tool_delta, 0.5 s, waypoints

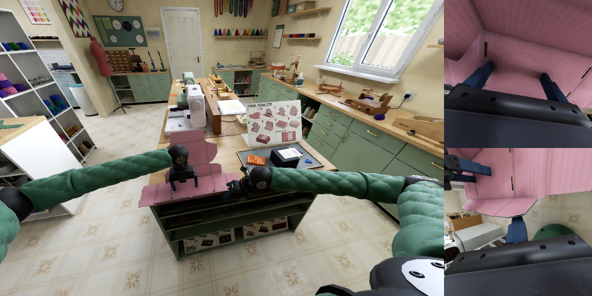R 12 587 415, -67 74 9, 72 61 33, 0. L -187 606 492, 0 100 0, 98 0 21, 100. Base. Head -14 36. Camera 621, 0 59 80, 100 0 0

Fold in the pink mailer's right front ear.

R561505494515484514500 L499500513500500501501 B500500500 E500499
